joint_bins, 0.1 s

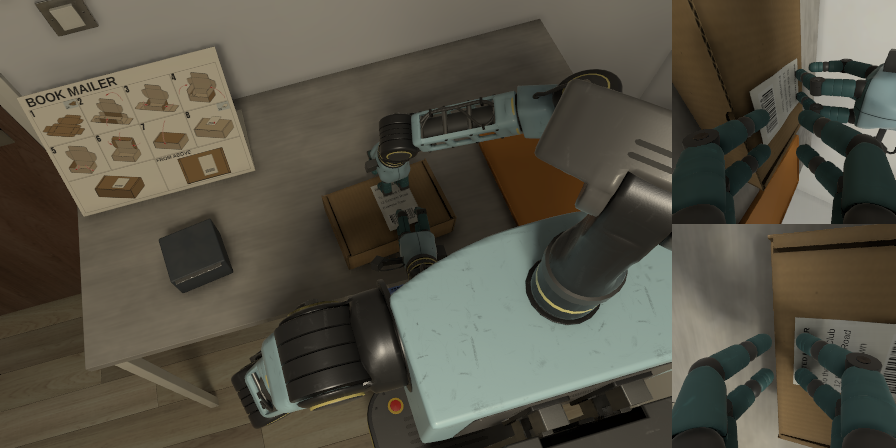R joints 72 3 -107 67 64 -62 -109, 510 34 971, 26 2 -97, -96 -8 -26, 20, tips 18 -18 131, 19 18 131, -19 18 131, -19 -18 131. L joints 6 28 -75 109 -51 -66 -95, 381 24 987, 88 -14 -45, 44 -7 89, 24, tips 18 20 131, 19 -20 131, -19 -20 131, -19 20 131. Torso joints 912. Base. Camera -66 210 1977, 44 -4 -90, -26 -96 -9

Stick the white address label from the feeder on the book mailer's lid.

128 128 128 128 128 128 128 58 128 128 128 128 128 128 128 128 128 128 128 128 128 128 128 128 128 128 128 55 128 128 128 128 128 128 128 128 128 128 128 128 128 128 128 128
